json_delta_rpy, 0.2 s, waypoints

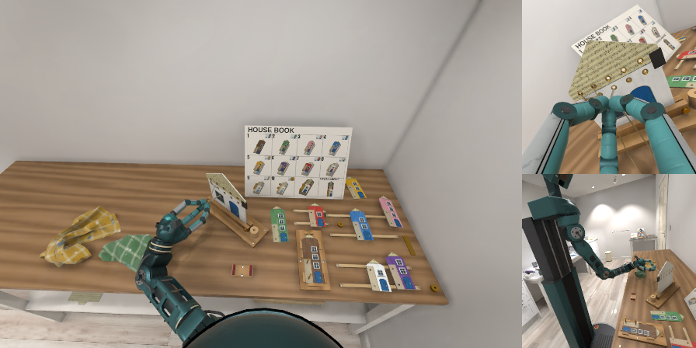R 527 199 166, 80 -60 -5, -33 -37 -87, 0, tips 0 -9 153, 7 4 152, -6 3 152. Base. Camera 110 2 755, 69 2 -72, 2 -100 0

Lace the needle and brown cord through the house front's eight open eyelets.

{"arm": {"position": {"x": 10.1, "y": -5.7, "z": -4.1}, "thumb": {"thumb_x": 0.0, "thumb_y": 5.8, "thumb_z": -2.8}, "index": {"index_x": -8.8, "index_y": -4.9, "index_z": -5.4}, "middle": {"middle_x": 7.2, "middle_y": -4.5, "middle_z": -4.1}}}
